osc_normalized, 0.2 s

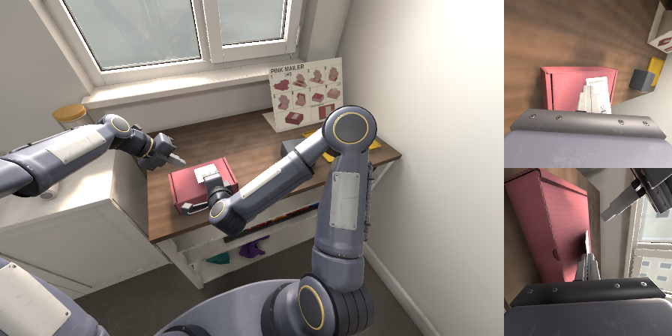R 481 -17 869, 92 10 -38, 37 4 93, 0. L 562 65 888, 16 -55 -82, 8 -82 57, 0. Base. Head -18 47. Camera 49 -24 1358, 65 -21 -73, -31 -95 0

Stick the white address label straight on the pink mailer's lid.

[-0.019, -0.002, -0.059, 0.000, 0.000, 0.000, 1.00, 0.027, -0.265, -0.065, -0.007, -0.009, 0.007, 1.00, 0.000, 0.000, 0.000, 0.000, 0.000]
